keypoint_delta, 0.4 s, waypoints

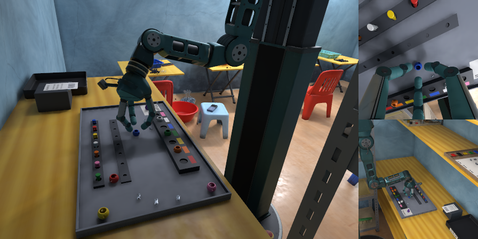R -116 346 622, 0 100 0, 59 -1 81, 31, tips 0 -24 152, 21 12 153, -21 12 152. Base. Camera 394, 2 46 89, 100 -5 0

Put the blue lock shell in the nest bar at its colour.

R500520500500500510498501490t500505500i495497500m504498500 B500500500
